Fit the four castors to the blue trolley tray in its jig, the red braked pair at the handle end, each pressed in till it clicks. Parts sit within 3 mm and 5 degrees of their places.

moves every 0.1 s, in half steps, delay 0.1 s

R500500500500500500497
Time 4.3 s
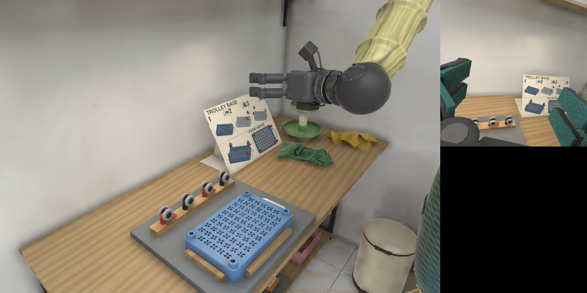C526 R526544423448515584586509551112e628469444

R490502501500494498500
R475506505501486494493
R460512511499478490500
R447518515500470488496
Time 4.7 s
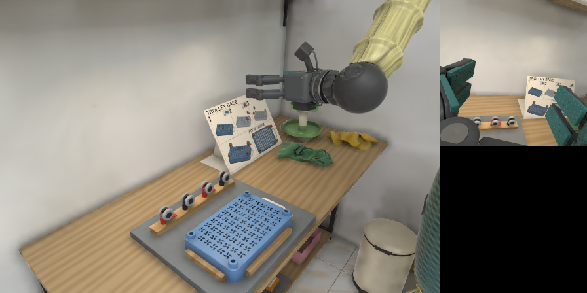C526 R521546424441518579581505559105e628470449

R437522515500466486500
R427528518500466484497
R423534519500466484500
R421538519500464486496
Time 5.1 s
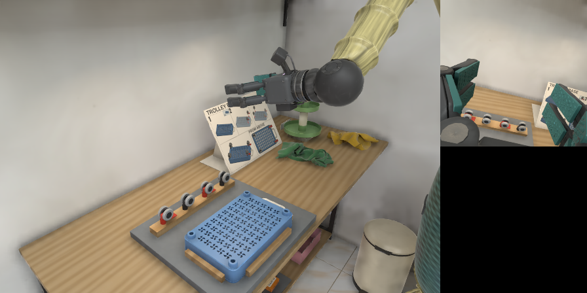C526 R506552428427525563565497576098e625475462

R423540519500462486500
R425544518500464486497
R427548518500464486500e480542560
R429552516500464486496e478544557
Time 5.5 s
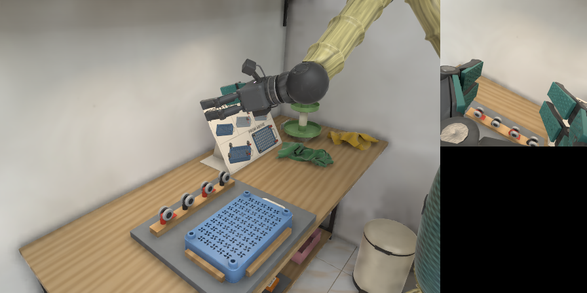C526 R490561433416534543543491590091e620484475

R433554515500464486500
R435558517500464486497
R437562515500464484500
R440566514500464484497
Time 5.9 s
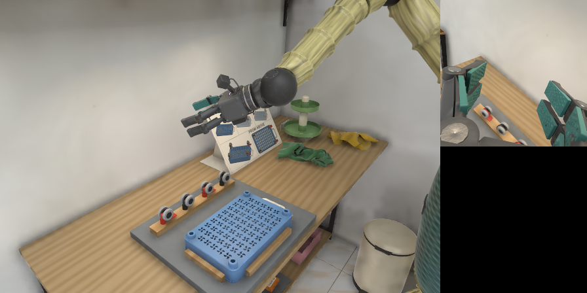C526 R476574436413544521517487598083e614494486

R444568512500464486500
R448572513500464486496
R452572513500464486500
R454574512500464486497e466516481
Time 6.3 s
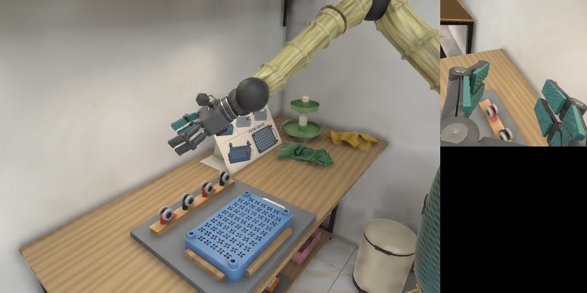C526 R464589439416554499490486599076e607503491

R460572509500468486500
R469564504500472488500
R473558504499474490496
R473564506500472488500e441480375
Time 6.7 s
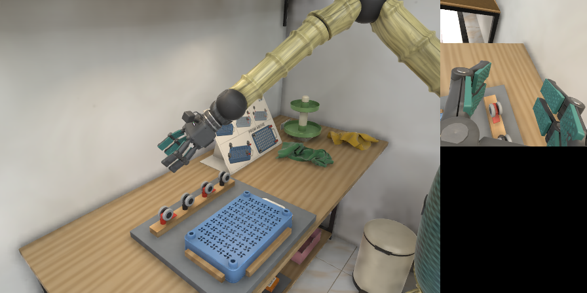C526 R457604441423561481467489594069e598502477

R471574506502470486497e430504379
R471578504502468484500e429534413
R477578509500468484496e431554446
R483568508500468484500
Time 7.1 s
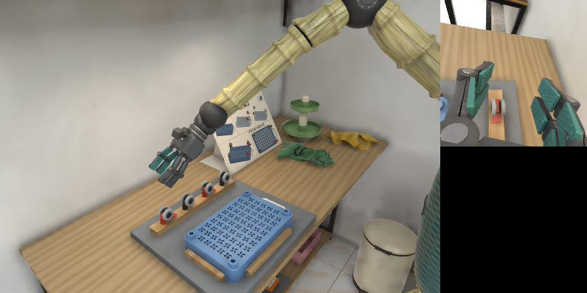C526 R451620442437569464445493583062e583507457

R488558502502466486497e449562487
R492544499502470488500e464556509
R495532503501478490500e473548520
R497518504501488494500e485530518
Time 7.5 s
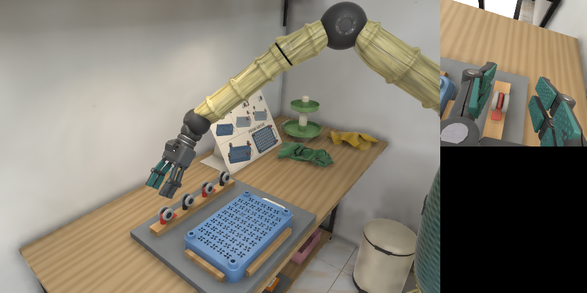C526 R449630443453575452428499569059e574519458

Re495512509
hold
R500496500500500500500
R500498500
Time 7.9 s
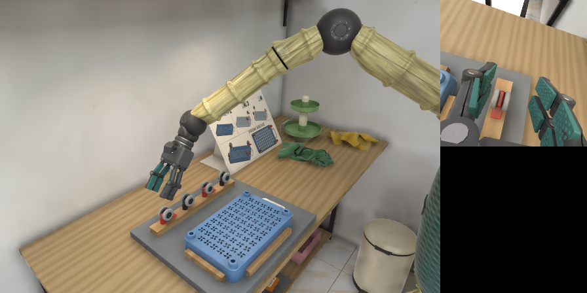C526 R448631443455575451426500568059e574521459

R500502500
R505518497
R509540493
R509558493
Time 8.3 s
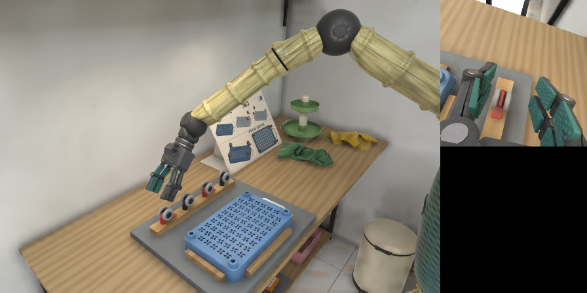C526 R449635442455575451426500568059e573522460

R509568495
R506564497
R502552498500498500492
R500538500
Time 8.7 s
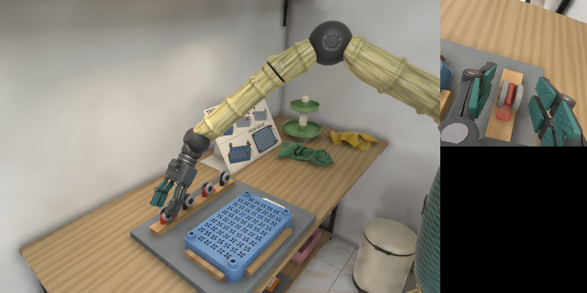C526 R450648441456575451426500567057e570530463

R500526500
R500512500
hold
hold
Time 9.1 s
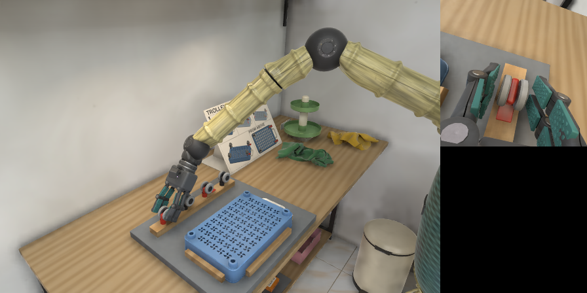C526 R450652441456575451426500567051e569533464

R500500500500500500460
R500500500500500500460
R500500500500500500460
R500500500500500500490
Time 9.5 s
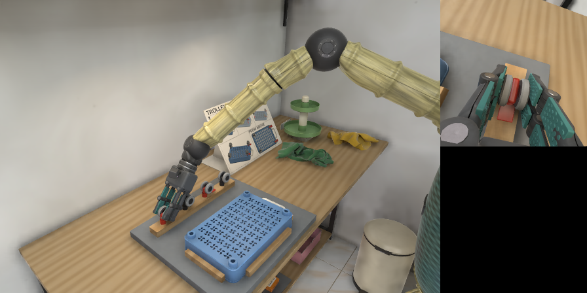C526 R450652441456575451426500567031e569533464

R500500500500500500490
R500500500500502500490
hold
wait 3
R500484500
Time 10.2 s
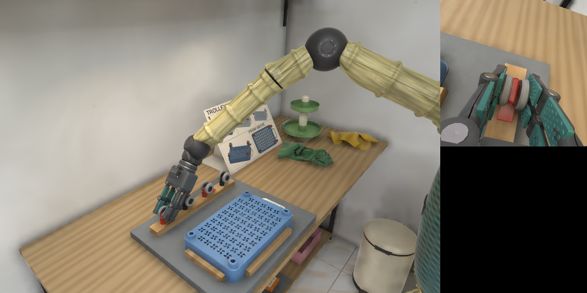C526 R450652441456575451426500567031e569532464

R502468500
R504446499
R510432499
R530426500
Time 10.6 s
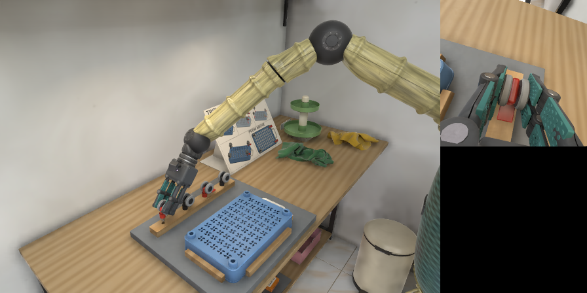C526 R451642441455575451426500568031e573525462

R556430502500498498500
R581446501
R597466501
R603486502500500498500
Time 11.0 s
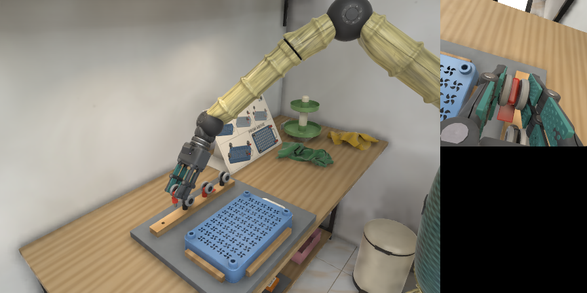C526 R467630441455575452426500567031e585509466

R607496503
R607500503
R609500503502498498500
R609500503
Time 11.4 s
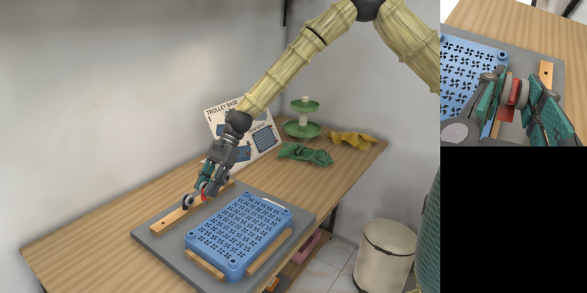C526 R490630442455576453426499568031e599499475

R607500501500500498500
R607502501
R607502503
R607502503
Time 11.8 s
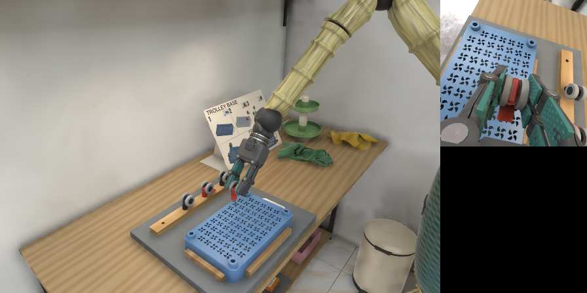C526 R513630442455576453427499568031e615494486

R607502503502500498500
R607502503
R603502502
R591506503
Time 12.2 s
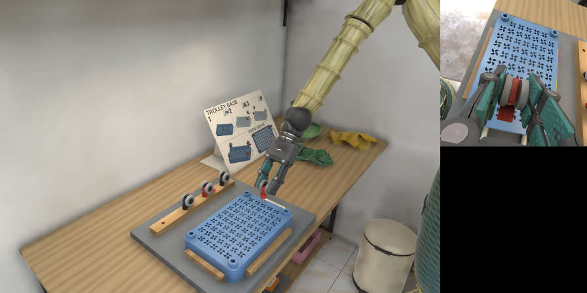C526 R536630442455577454427498568031e632492497

R574510502
R554514502
R536516499502500498500
R516512500
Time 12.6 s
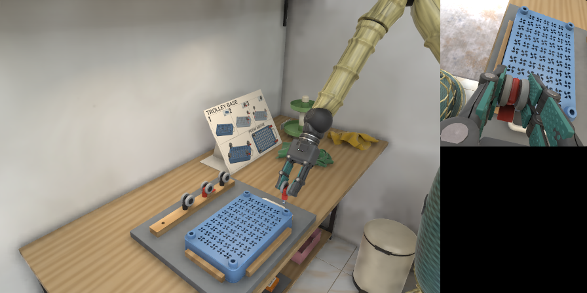C526 R548632442455577454427498568031e640493503

hold
hold
hold
R502500500
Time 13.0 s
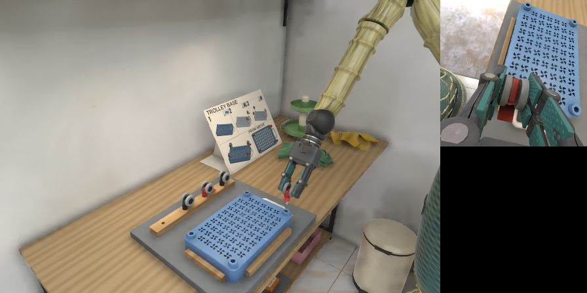C526 R549633442456577455427498568031e640493503

R502504500
R500508500
R500512500
R500512500
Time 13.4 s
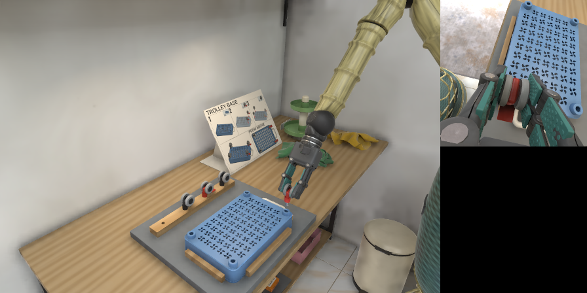C526 R549634443456577454427498568031e640495505

R500510498
R500510498500500498500
R500510500
R500510500
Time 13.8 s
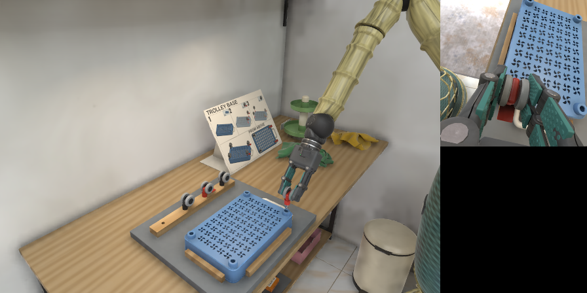C526 R549637442457578455427499568031e638497506

R500512500
R500512500
R500512500
R500510500
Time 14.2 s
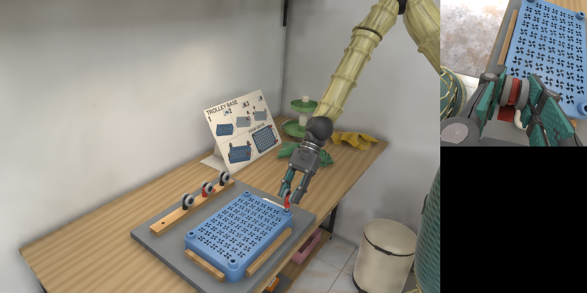C526 R549639442457578454427499568031e637500508

R500510500
R500510500
R500512500
R500512500
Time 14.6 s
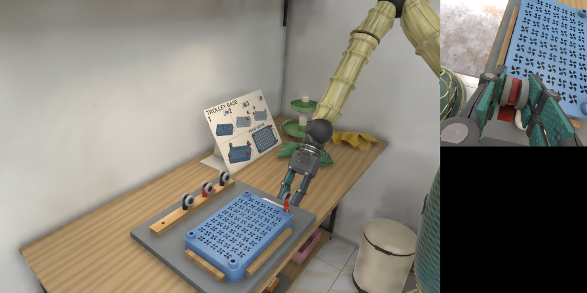C526 R549642443457578455427499568031e636502511

R500512500
R500510500
R500512500
R500516500
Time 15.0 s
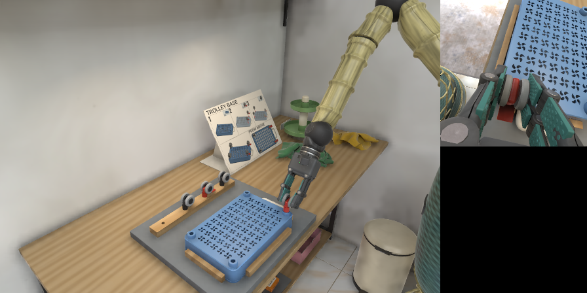C526 R549643443456577454427499568031e637506514

R500520498
R498500500500500498500
hold
R500500500502500498500
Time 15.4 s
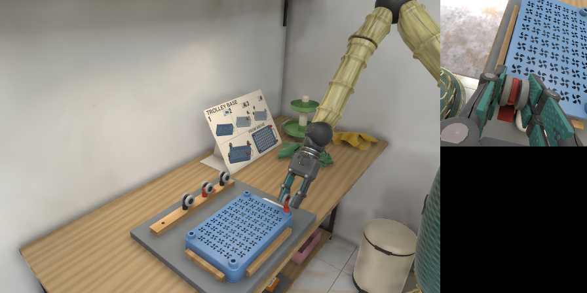C526 R549643443456577453427499568031e636506513

R500500498
hold
hold
R500496498
R500494498502500498500
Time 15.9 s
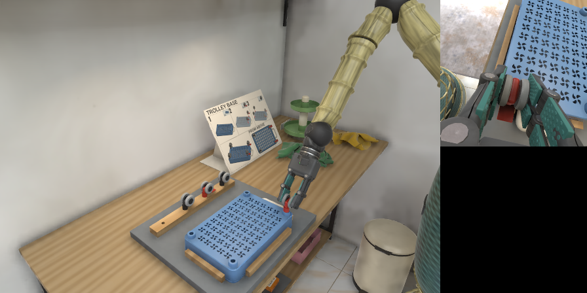C526 R549643443456577454427499568031e636505513

hold
hold
hold
hold
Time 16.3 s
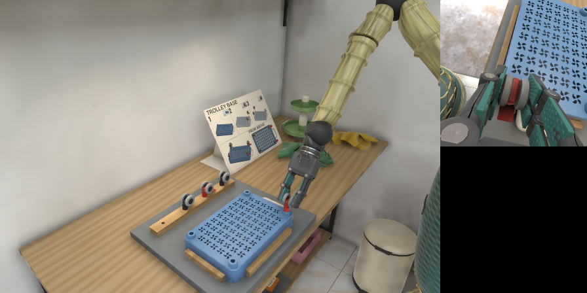C526 R549643442456577454427499568031e636504512

R500502500500500500527
hold
hold
hold
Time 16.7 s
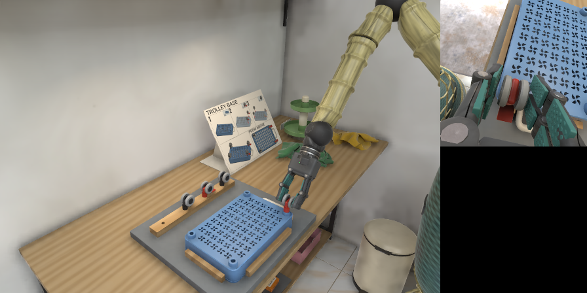C526 R549643443456577454427499568059e636505513

hold
hold
R500480500
R500458500
